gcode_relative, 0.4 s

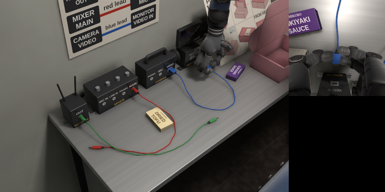R 797 -332 35, -2 2 -100, -22 98 3, 11, tips 0 -20 158, 15 10 160, -15 18 159. Base. Camera -38 434 903, 64 -35 -68, -48 -88 0

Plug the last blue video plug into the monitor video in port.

G91 G1 X39.3 Y10.7 Z4.2 A1.5 B1.6 C-2.8 S0.0
